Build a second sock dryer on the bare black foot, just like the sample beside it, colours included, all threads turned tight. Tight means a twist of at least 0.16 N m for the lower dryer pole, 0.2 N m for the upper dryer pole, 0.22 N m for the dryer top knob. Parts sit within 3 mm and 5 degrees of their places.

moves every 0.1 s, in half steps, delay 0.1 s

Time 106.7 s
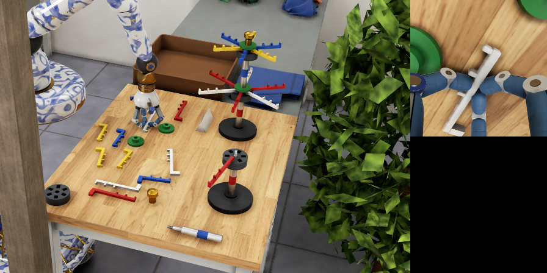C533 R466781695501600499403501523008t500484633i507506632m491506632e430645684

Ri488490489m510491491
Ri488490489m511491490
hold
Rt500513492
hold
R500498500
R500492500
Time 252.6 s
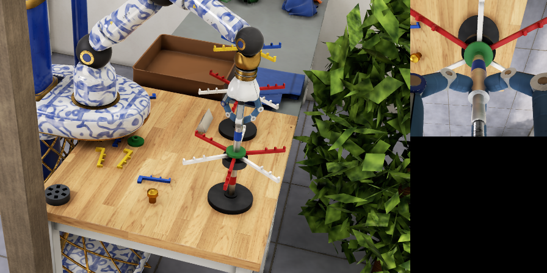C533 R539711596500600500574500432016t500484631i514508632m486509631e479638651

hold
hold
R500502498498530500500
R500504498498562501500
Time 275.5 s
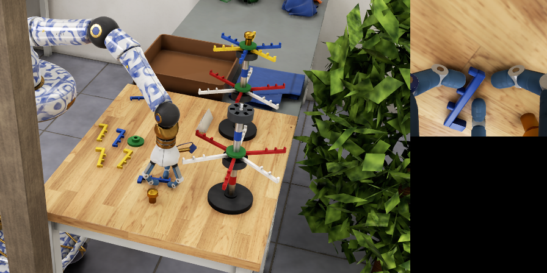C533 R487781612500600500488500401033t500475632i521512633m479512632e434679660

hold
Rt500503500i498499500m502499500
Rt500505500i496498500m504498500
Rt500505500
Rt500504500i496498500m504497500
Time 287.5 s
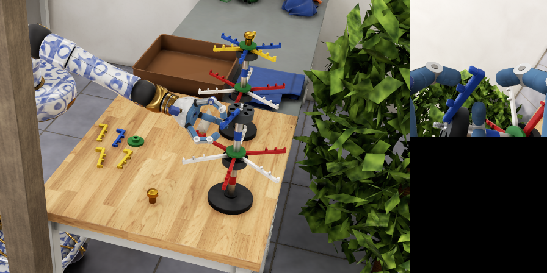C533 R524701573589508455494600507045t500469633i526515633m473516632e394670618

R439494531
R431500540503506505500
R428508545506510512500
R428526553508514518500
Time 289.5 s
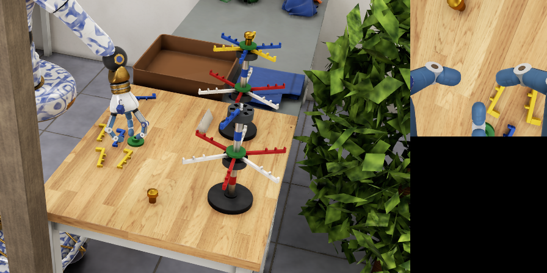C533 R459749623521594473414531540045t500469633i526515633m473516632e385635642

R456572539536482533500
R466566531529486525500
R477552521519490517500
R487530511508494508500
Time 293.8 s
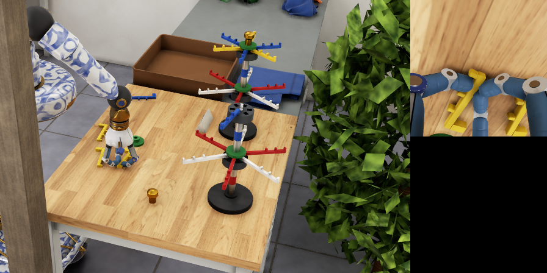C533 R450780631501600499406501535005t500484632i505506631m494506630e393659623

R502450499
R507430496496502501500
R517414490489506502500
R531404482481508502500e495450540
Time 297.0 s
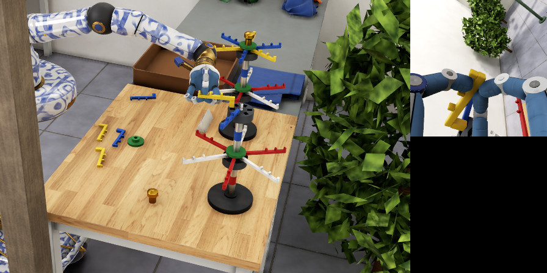C533 R512692594503506400501600506005t500484632i505506631m494506630e433669665

R501508502502496499500
R502506500
R498506500
R498508500
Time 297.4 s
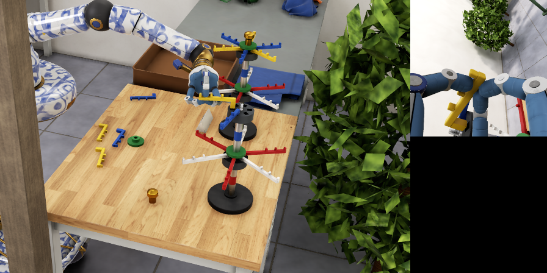C533 R513694594506507400502600507005t500484632i505506631m494506630e431666665

R500510500
hold
hold
hold
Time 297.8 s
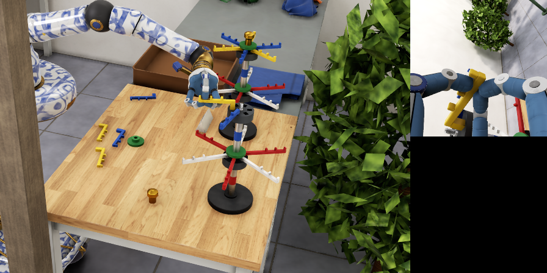C533 R513695594506507400502600507005t500484632i505506631m494506630e432667664

hold
hold
R500508500
R502518500502502500500
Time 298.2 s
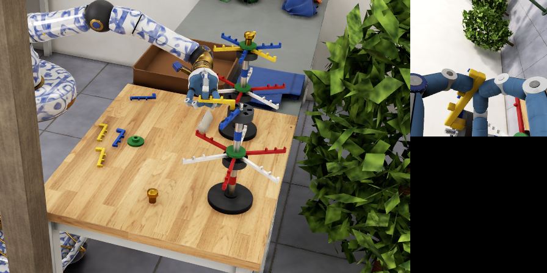C533 R513696594506507400502600507005t500484632i505506631m494506630e432667664

R502520500
R502518499500496502500
R500508484500480502500
R500502465500464500500
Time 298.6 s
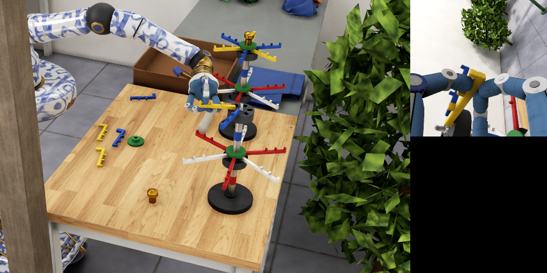C533 R514700594509507401501600507005t500484632i505506631m494506630e432669664

R503500451500450498500
R511502445503438497500e433432445
R519502445505432497500e430448437
R525502446504428499500
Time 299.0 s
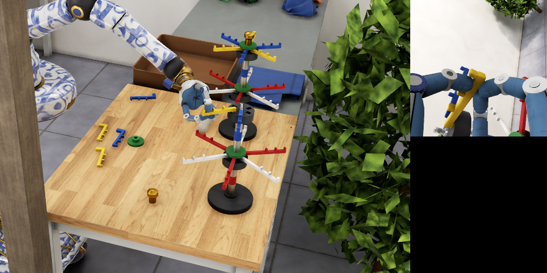C533 R517700583546507412500600507005t500484632i505506631m494506630e421655655

R534504452502428499500
R538506462504432499500e436532395
R537504472504440499500e431560381
R532498479500452498500e438574395
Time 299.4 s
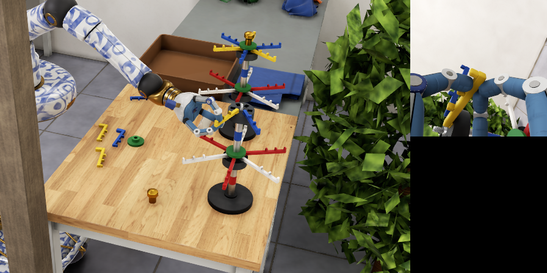C533 R525701574582508444496600508005t500484632i505506630m494506630e408654638

R514494491499476498500e464546442
R498496500499498498500e489508487
R495496503499506498500e500496502
Re500498502
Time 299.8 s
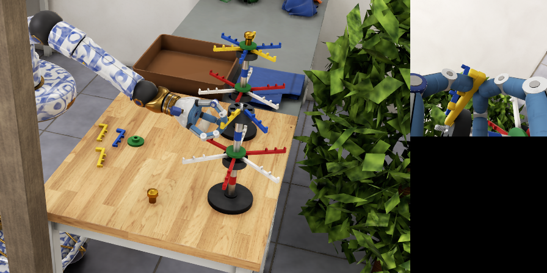C533 R527700573589507455496600507005t500484632i505506630m494506630e401663625

R500500498500500500500
hold
hold
hold
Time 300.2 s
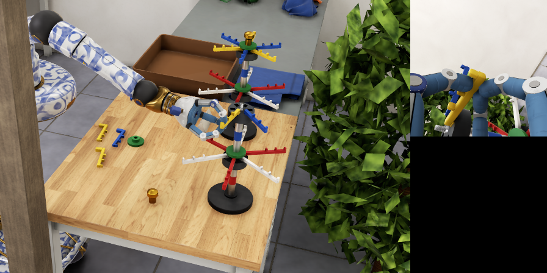C533 R527700573589507454496600507005t500484632i505506630m494506630e401663625

hold
hold
hold
Rt500509494i492493492m508493493
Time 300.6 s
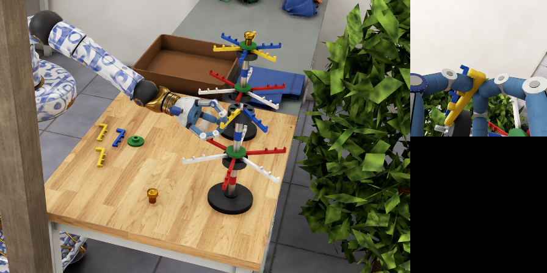C533 R527700572589507454496600507005t500484632i505506630m494506630e401663625

Rt500503498i497497498m503498498
R500500500t500499500i501500500m499500500
Ri501501500m499501500e495504495
Rt500498500i502501500m498501500
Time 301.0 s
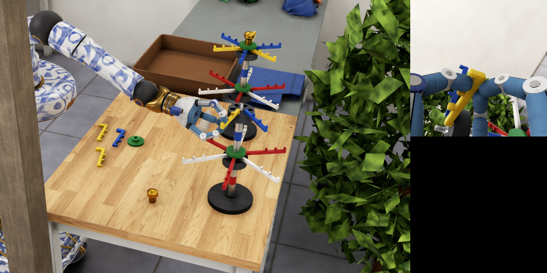C533 R527700572589507454496600507007t500483633i506506631m493506630e401663625

Rt500498500i502501500m498501500
Rt500494500i506503500m493503500
R500500502t500489501i513506501m488506502
Rt500487501i517508501m484508502
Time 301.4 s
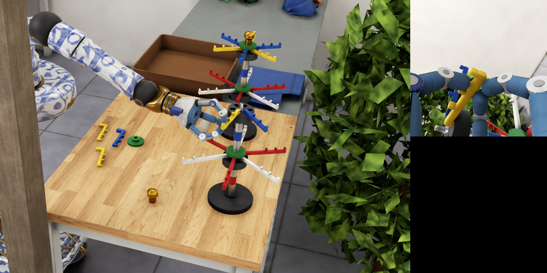C533 R527700572589507454496600507016t500479633i510508631m489508630e400663625

R500500500t500491501m487506502
Rt500496500i509504501
Rm496501500
Rt500501499
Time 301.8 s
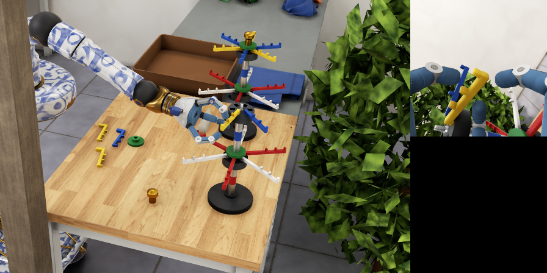C533 R527700572589507454496600507044t500468634i525515632m475515633e400663625

Ri501500500
Re495506495
R500502500
R500502500e496508493
Re495506495
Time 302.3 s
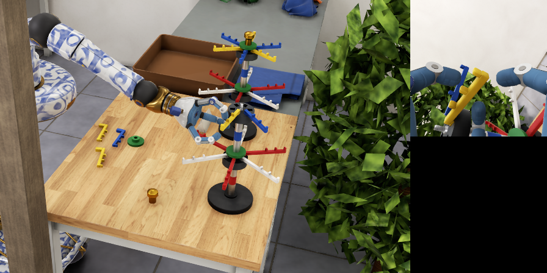C533 R527701572589507454496600508045t500469633i526516632m474515632e400664624

hold
hold
hold
R486498507e485494492
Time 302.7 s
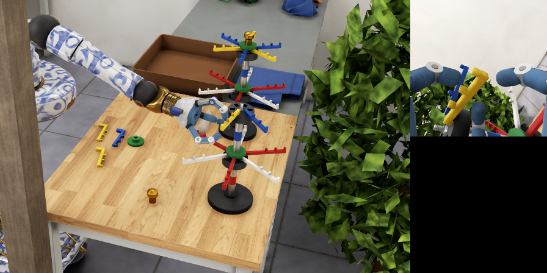C533 R527701572589507454496600507045t500469633i526516632m474515632e399665623

R472498514e468488486
R453494524e457474490
R439498531502500500500
R434514536515506506500
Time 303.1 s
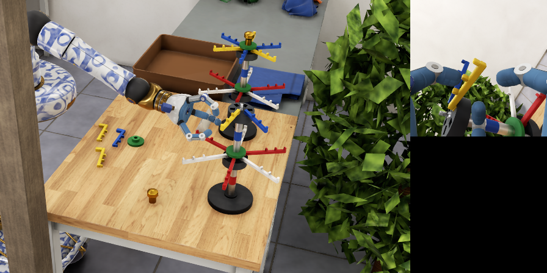C533 R519700576589507454496600508045t500469633i526516632m474515632e393662622

R434534536529510509500
R438558545538512515500
R440572554545512521500
R443574567544510524500
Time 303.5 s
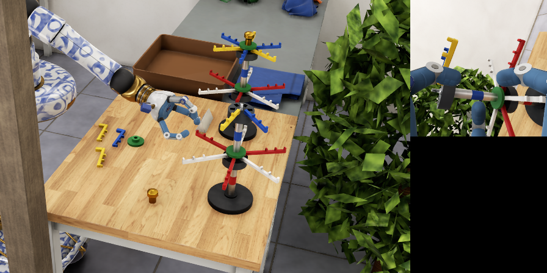C533 R505710586584525452490595530045t500469633i526516632m474515632e385652624

R447570578541504526500
R449564587537500527500
R450558591534496529500
R449554595530492532500
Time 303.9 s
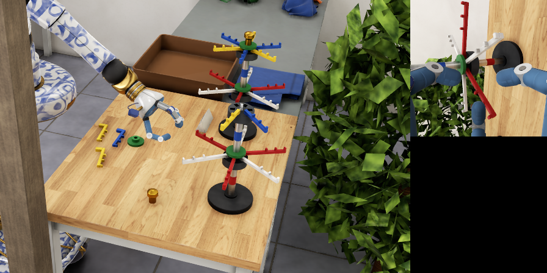C533 R494725603576552461475579555045t500469633i526516632m474515632e383642632

R449550597525488533500
R447548596521484534500
R443550594518482537500
R440548589514480538500
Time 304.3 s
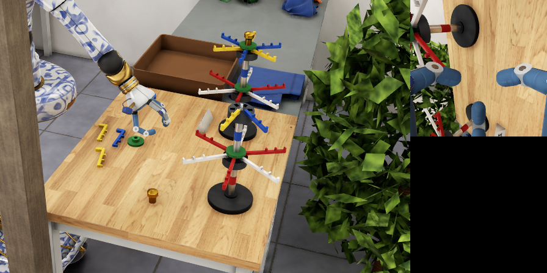C533 R482737625564574479452560564045t500469633i526516632m474515632e385633644

R439546584510478537500
R434546579506476536500e546482601
R429546574504474538500e540492585
R423550566503470542500e538500575
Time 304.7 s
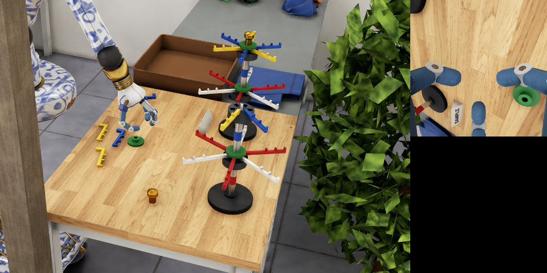C533 R469748644545589493428541556045t500469633i526516632m474515632e394627664

R420550562500468545500e538508566
R417552557498466545500e538512556
R415550550498466543500
R430548537498472536500e541522542
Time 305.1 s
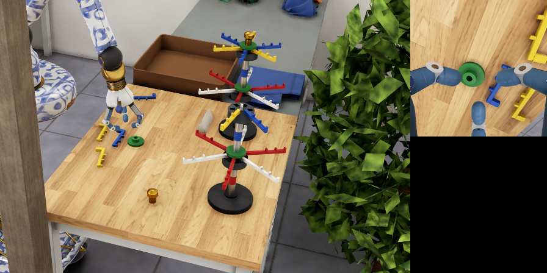C533 R450760657516599500408515536045t500469633i526516632m474515632e401628677

R451540524498480526500e539524534
R475524511499490514500e525516518
Re509506506
R498500500
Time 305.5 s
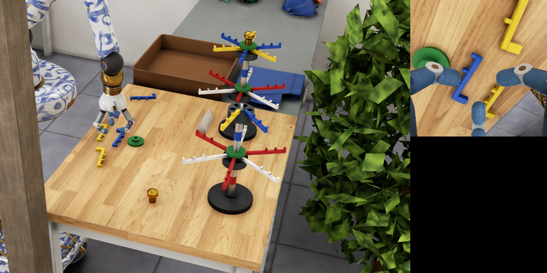C533 R441767661501600500403501524045t500469633i526516632m474515632e408632683

hold
R500504502t500501500i498498500m502499500
R501528504t500503500i496497500m504498500
R503552505500502500500
R503554503i499500500m501499500
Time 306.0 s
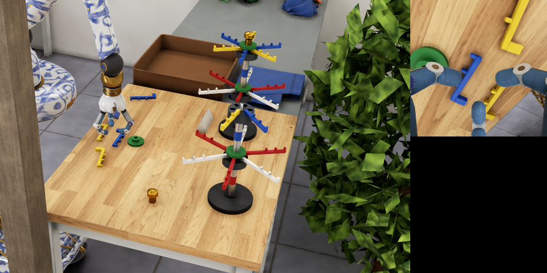C533 R441769662500600500403500524042t500470633i525514632m475514632e410634683

R500544502t500504498i496498498m504498498
R498532501t500502500i499499500m501499500
R500522500t500503498i495497498m505497498
Rt500507497i490494495m510494495
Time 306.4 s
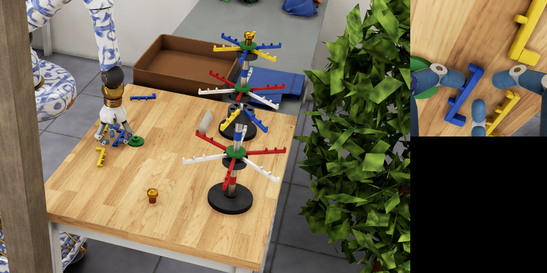C533 R441780663500600500403500525034t500474632i522512632m479512632e417641679

Rt500501500i499500500m501499500
R498500500t500499502i503502502m497502502
hold
Rt500501501i499500502m501500502
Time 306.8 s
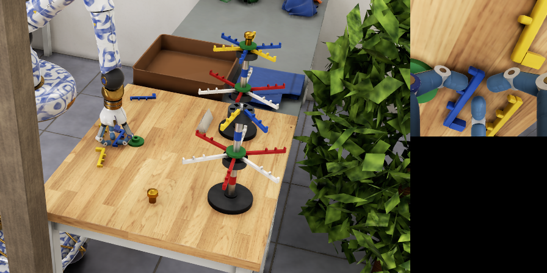C533 R441781663501600500403501525027t500477631i518510631m482510631e418642678

Rt500505500i497498501m503498501
Rt500506500i496498500
Rt500505500i496497500m504497500
Rt500504500i496497500m504497500
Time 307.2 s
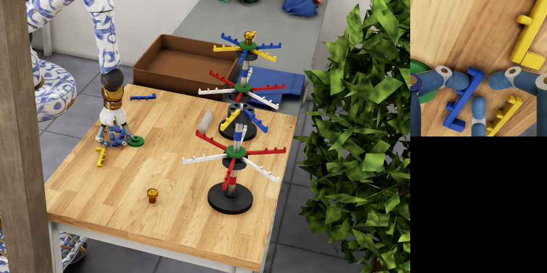C533 R441781663501600500403501525024t500480632i518510633m482510633e418642678

Rt500503500i496497500m505498500
Rt500504500i496498500m505498500
Rt500499500i495498500m505498500
Ri495497500m502498500
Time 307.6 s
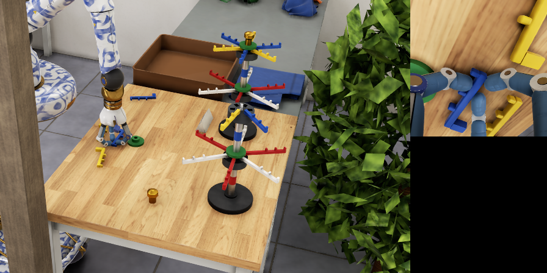C533 R441781663501600500403501525015t500484633i514508633m487508633e418642678

Ri495497500m499500500
Rt500503498i497498497m503498497
Rt500509496i493495493m509494493
Rt500513492i488493488m515491488
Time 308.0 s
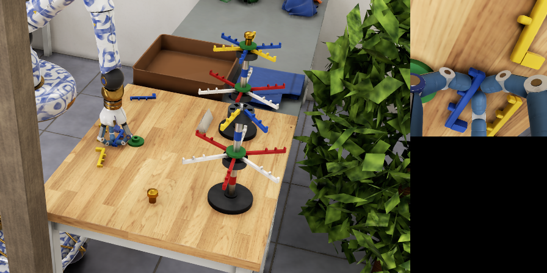C533 R441781663501600500403501525012t500482633i509506633m489507633e418642678

Rt500512493i488492489
Rt500513492i489491490m513491489
Ri489491490
hold
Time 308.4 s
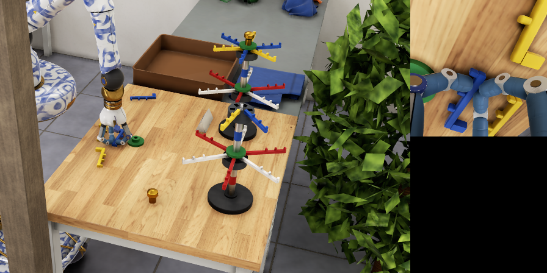C533 R441781663501600500403501525006t500484632i506506630m494506630e418642678

Rt500512492m511491490
hold
R500498500
R500490500
R500482500
R500466500
